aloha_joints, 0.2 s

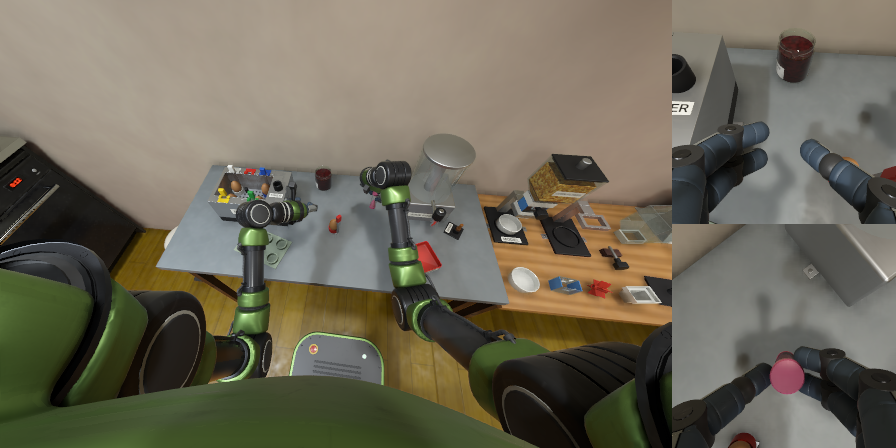R joints -16 21 100 14 -79 132, 652 -68 159, 31 -18 -93, -52 -86 0, 15, tips 0 -16 145, 12 16 146, -12 16 146. L joints 7 -4 126 47 -84 74, 562 183 175, 73 -3 -68, -5 -100 0, 24, tips 0 21 145, 12 -20 147, -12 -20 147. Torso joints 617. Base. Camera 102 9 808, 52 7 -85, 12 -99 0
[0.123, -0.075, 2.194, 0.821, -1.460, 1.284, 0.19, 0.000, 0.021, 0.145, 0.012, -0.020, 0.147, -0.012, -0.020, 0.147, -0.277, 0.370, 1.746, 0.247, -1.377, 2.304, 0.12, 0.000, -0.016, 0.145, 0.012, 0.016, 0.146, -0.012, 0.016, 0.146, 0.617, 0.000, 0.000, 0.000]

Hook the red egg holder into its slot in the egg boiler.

[0.075, -0.014, 2.082, 0.973, -1.628, 1.087, 0.19, 0.000, 0.021, 0.145, 0.012, -0.019, 0.147, -0.012, -0.020, 0.147, -0.277, 0.370, 1.747, 0.248, -1.377, 2.304, 0.00, 0.000, -0.005, 0.141, 0.012, 0.005, 0.142, -0.012, 0.005, 0.142, 0.617, 0.000, 0.000, 0.000]
